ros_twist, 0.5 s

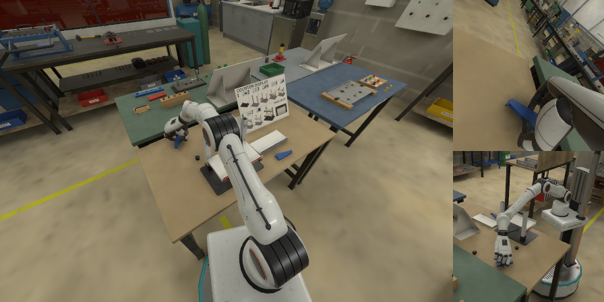R 796 309 10, 15 -4 -99, 27 96 0, 14, tips 24 40 154, 25 88 157, 9 64 89, -14 61 80, -31 59 72. Base. Head -11 49. Camera 19 142 756, 64 -13 -76, -20 -98 0

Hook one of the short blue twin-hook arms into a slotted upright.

twist: {linear: {x: -0.125, y: -0.047, z: 0.095}, angular: {x: -0.41, y: 0.09, z: 0.28}}
gripper: {position: 0.000}
thumb: {thumb_x: 0.001, thumb_y: 0.013, thumb_z: -0.005}
index: {index_x: 0.002, index_y: -0.013, index_z: -0.006}
middle: {middle_x: 0.000, middle_y: 0.000, middle_z: 0.000}
ring: {ring_x: 0.000, ring_y: 0.000, ring_z: 0.000}
little: {little_x: 0.000, little_y: 0.000, little_z: 0.000}
cmd_vel: {linear: {x: 0.000, y: 0.000}, angular: {z: 0.000}}
head: {pan: 0.00, tilt: 0.00}
